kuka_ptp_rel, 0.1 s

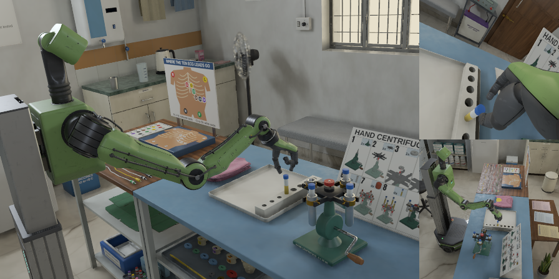R joints 51 9 67 -81 9, 717 -258 140, 0 0 -100, 97 -25 0, 16, tips 15 25 124, 16 69 126, 6 43 74, -10 40 66. Torso joints 679. Base. Camera -236 -1354 791, 48 81 -33, 84 -54 -10

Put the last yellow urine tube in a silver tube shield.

PTP_REL {A1 -0.50, A2 0.05, A3 -0.30, A4 0.79, A5 0.06}
GRIP(10.4)
SET_thumb({thumb_x 0.0, thumb_y 1.0, thumb_z 0.0})
